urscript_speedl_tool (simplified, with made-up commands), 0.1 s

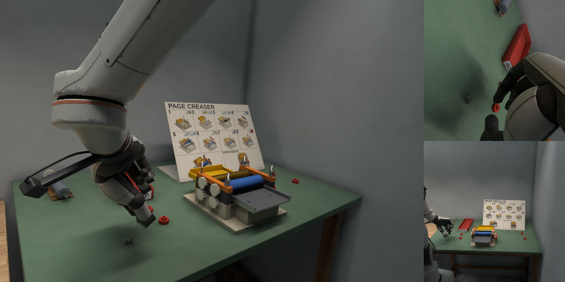R -120 277 501, 48 85 24, -57 9 82, 12, tips 24 43 155, 25 91 157, 9 62 105, -14 57 94, -30 55 85. Base. Camera 335, 2 20 98, 100 -8 0

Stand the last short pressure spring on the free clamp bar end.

speedl(in_tool([0.032, 0.004, 0.022, 0.03, 0.51, 0.50]), a=5)
rq_move(234)
set_thumb([0.000, 0.000, 0.000])
set_index([0.000, 0.000, 0.000])
set_middle([0.000, 0.000, 0.000])
set_ring([0.000, 0.000, 0.000])
set_little([0.000, 0.000, 0.000])
set_base([0.000, 0.000, 0.00])
